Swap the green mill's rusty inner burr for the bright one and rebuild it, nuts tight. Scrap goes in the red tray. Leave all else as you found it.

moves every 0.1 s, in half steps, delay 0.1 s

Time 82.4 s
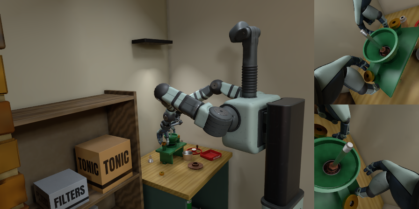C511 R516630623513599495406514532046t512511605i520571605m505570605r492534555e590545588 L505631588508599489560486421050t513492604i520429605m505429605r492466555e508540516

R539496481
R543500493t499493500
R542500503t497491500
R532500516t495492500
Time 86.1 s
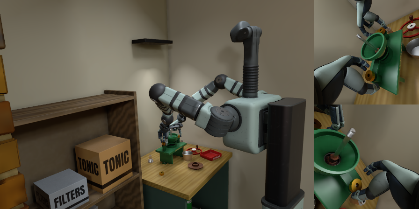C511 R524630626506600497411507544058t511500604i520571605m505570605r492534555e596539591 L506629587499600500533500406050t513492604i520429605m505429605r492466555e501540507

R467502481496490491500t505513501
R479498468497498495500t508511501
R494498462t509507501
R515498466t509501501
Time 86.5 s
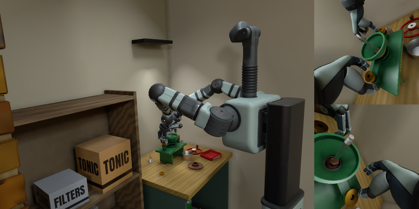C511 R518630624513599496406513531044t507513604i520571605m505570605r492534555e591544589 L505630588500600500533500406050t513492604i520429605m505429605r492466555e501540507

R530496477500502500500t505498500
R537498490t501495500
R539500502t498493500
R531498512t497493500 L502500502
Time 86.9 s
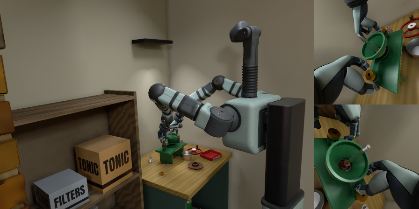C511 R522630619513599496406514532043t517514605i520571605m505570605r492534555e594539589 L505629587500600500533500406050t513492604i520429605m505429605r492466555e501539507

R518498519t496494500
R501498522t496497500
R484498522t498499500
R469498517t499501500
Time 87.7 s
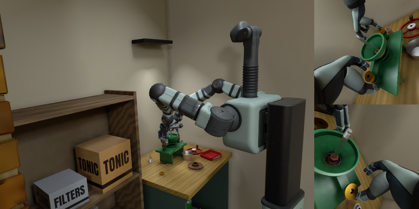C511 R520630627513599495406514532054t507504604i520571605m505570605r492534555e592545590 L506629588499600500533500406050t513492604i520429605m505429605r492466555e502540507

R499496469500504500500t505503501
R521496475500514500500t501499500
R535498482500522500500t500497500
R541500491500528500500
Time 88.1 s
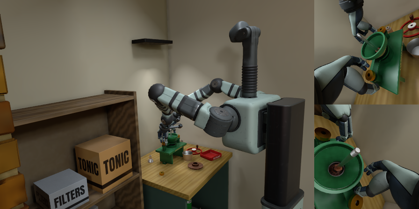C511 R518630621513599495408514536046t514512605i520571605m505570605r492534555e591542588 L505629587500600500533500406050t513492604i520429605m505429605r492466555e501539507

R543500501502530502500t497495500
R537498508503530503500t497496500
R528496514506530507500
R517496521508530508500t499500500
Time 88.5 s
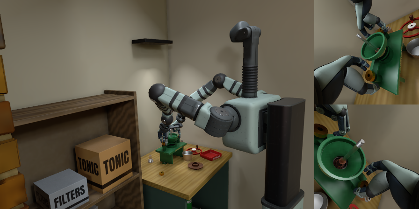C511 R525630621510599493417512555050t513508605i520571605m505570605r492534555e594536588 L505629587500600500533500406050t513492604i520429605m505429605r492466555e502540507

R507494521508528510500t500501500
R508494492508528508500
R515492464508526507500
R512494469505516505500
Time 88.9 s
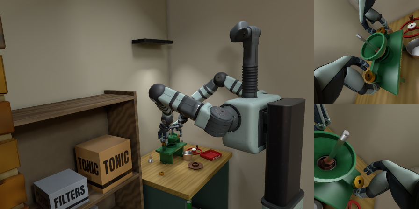C511 R528629624502600497432503573050t512507605i520571605m505570605r492534555e595534587 L505630587500600500533500406050t513492604i520429605m505429605r492466555e502540507

R505496487
hold
hold
hold
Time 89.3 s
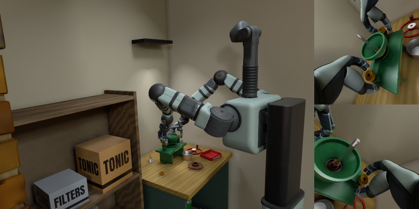C511 R529628620500600500437500578050t512508605i520571605m505570605r492534555e594532585 L505629587500600500533500406050t513492604i520429605m505429605r492466555e502540507

hold
Rt500502500i500497500m500496500 Lt500495500i500504500m500503500
Rt500504500i500495500m500495500 Lt500494500i500505500m500505500
Rm500495500 Li500505500
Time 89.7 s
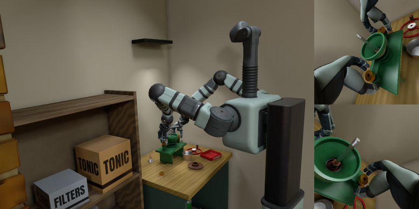C511 R529628620500600499437500577048t512508605i520569605m505569606r492534555e594532585 L505629587500600500533500406047t513490604i520431605m505431605r492466555e502540507

Rt500504500i500495500m500495500 Lt500495500i500505500m500505500
Rt500504500i500495500m500494500 Li500505500m500504500
Rt500504500i500495500m500495500 Lt500496500i500505500m500504500
Rt500504500i500494500m500494500 Li500505500m500504500
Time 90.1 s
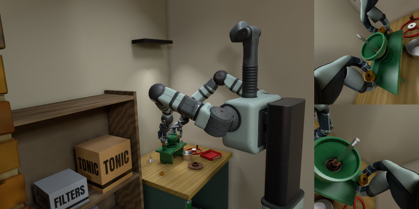C511 R529628620500600499437500577037t512513605i520563605m505562606r492534555e594532585 L505629587500600500533500406035t513485604i520437605m505436605r492466555e502540507

Rt500505500i500494500m500494500 Lt500497500i500505500m500504500
Rt500505500i500494500m500494500 Lt500497500i500505500m500504500
Rt500505500i500494500m500500499 Li500505500m500504500
Rt500506500i500498500 Lt500497500i500505500m500504500
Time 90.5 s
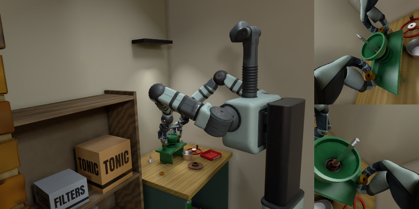C511 R529628620500600500437500577026t513518605i520557606m505557606r492534555e594532585 L505629587500600500533500406027t513482604i520443605m505441605r492466555e502540507

Rt500506499i500500499m500501499 Lt500497500i500505500m500504500
Rt500506500 Lt500497501i499500500m500499500
Rt500505499i499494499m500497500 Lt500500501i500501500m500501500
Rt501512497i498489498m500492498r500500498 Lt500492498i499505498m500505498r500500499
Rt501515495i498488497m500491497 Lt501484495i499510497m500510497r500500497
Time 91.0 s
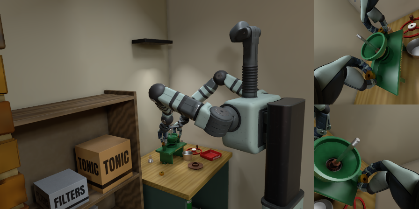C511 R529628620500600499437500577023t513523605i520557605m505559605r492534555e594532585 L505629587500600500533500406024t513480605i520445606m505442605r492466555e502540507

Rr500500497 Lt502479493i498512496m500511496
Rt502516495i499489497m500492497
Rr500500498 Lt502479493i498512496m499512496r500500498
Rr500500498 Lr500500498
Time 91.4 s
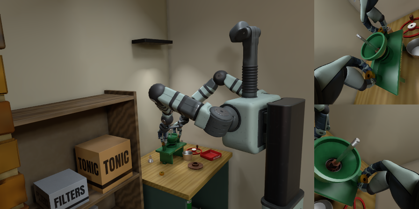C511 R529628620500600499437500577020t512523604i520555605m505557605r492534552e594532585 L505630587500600500533500406020t513478604i520447605m506444605r492466552e502540507

Lr500500498
Rr500500498 Lr500500498
R503498497502486500500e509506514 L502498498500486500500
R503498497502460500500r500501498 L502498498500460500500r500500498
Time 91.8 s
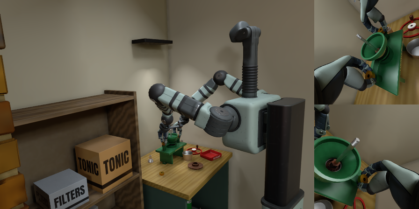C511 R529628620500600499437500577020t512523604i521555606m505557605r492534550e594532585 L505629587500600500533500406020t513478604i520447605m505444605r492466550e502540507

R504498499498436500500t502517495i498489497r500501498 L502498498500434500500
R504498499498416500500t502516495 L502496498500416502500e549512567
R504496499500410502500t503517495r500501499 L502496498500410502500t501480493r500499499
R502496500500412502500t503519494i497488496m499491497r500501499 L501496496502412502500
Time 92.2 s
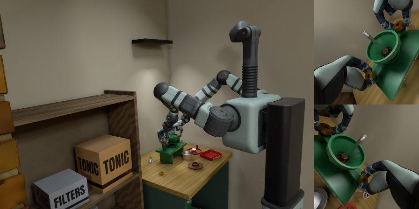C511 R529628620500600500409501542020t512523604i521555606m505557605r492535548e601533592 L505629588500600500571500429019t514477604i520447605m505444605r492466548e509540517

R502494498500428500500t503522492i497487495m499490496 L501494496502428502500e567514561
R502492498500454500500t503523492i497486495m500489496r500501499 L501492496500454500500e554502541
R502490498500476500500m500490496 L503490493500476500500t500480494m500512495r499499499e534498523
Rt502516495i498489497m500493498 L503494495500490502500
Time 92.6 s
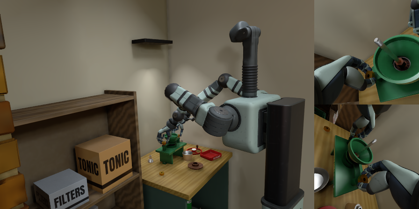C511 R529628620500600500400500491019t513523604i520554605m505556605r492536547e604538597 L505629588500600500596500474019t514477604i520447605m505444606r492465548e521542528

hold
hold
hold
hold
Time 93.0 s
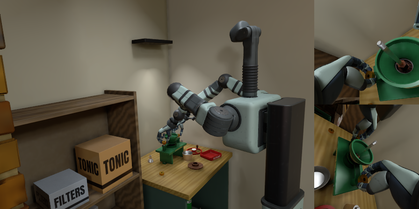C511 R529627620500600500401500488020t513523605i520555606m505556605r492536547e604538597 L506628587499600500598501478019t513478604i520447605m505444605r491464547e523542530

R501492496 L501494496
R501486496 L501488496
R502478498 L500478498
R502474502500504500500 L501476494500502500500e505480493
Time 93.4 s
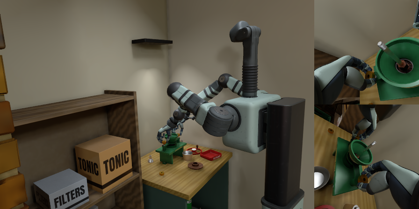C511 R529626620500600500401500488020t513523605i520555606m505556605r492536547e604537597 L506627587499600500597501478019t512478604i520448605m505444605r491464547e523541529

R511468520500520500500 L501488469500516500500e488466474
R522468542500538500500t502519494i498488496m500492496 L502508444500532500500e462466455
R529488557500546500500t502521493i498487496m500491496 L502536432500540498500
R533514565500548500500t502523492i498486496m500490496 L503562432500544498500
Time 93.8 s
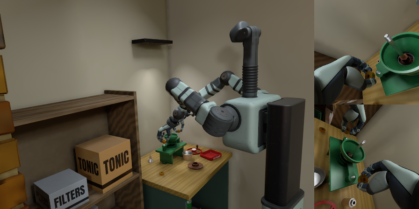C511 R532620625500600500400500503020t513523605i520554606m505556605r492536547e607533596 L506626582499600500594501466019t512478604i520448605m505444605r491464547e520534524

R531536565500548500500 L505578438500544498500
R528546563502548500500 L504582442500544498500
R526552556502548500500t503523492i498487495 L503584446500544500500
R525556548500548500500 L504582452500542500500
